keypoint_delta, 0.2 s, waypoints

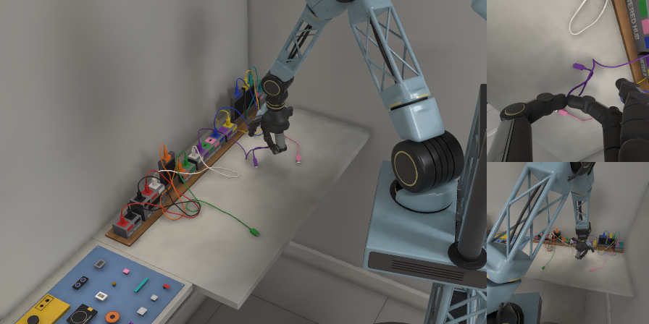R 73 1378 1864, -5 99 11, -43 -12 90, 0, tips 0 -13 159, 30 95 176, 0 8 161, -30 94 176. Base. Camera 2290, -1 61 79, 100 2 0

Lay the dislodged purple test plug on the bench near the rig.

R518522520492499510490497508t500507496i500500500m500490494r500501500 B500500500
